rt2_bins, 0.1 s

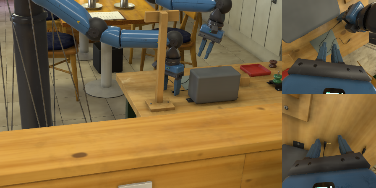R 624 73 863, 0 0 -100, -99 17 0, 57. L 706 196 1006, -20 -19 -96, -95 -19 24, 20. Camera 1418 -1451 1648, -47 77 -43, 84 54 4

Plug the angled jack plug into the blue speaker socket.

0 124 130 127 128 128 122 146 128 128 128 128 128 128 201
